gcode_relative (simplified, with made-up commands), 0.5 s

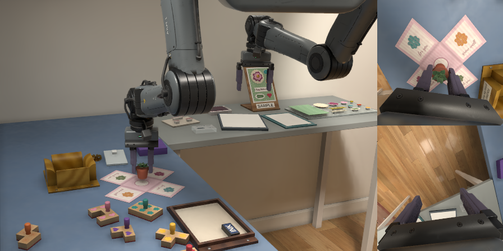R 530 -64 236, 0 0 -100, 0 100 0, 94. L 256 317 49, 0 0 -100, 0 100 0, 38. Base. Camera -984 275 561, 95 -7 -29, -7 -100 2

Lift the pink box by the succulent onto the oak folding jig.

T2 G91 G1 X-3.2 Y1.3 Z-6.5 A0.0 B0.0 C0.0 S36.0
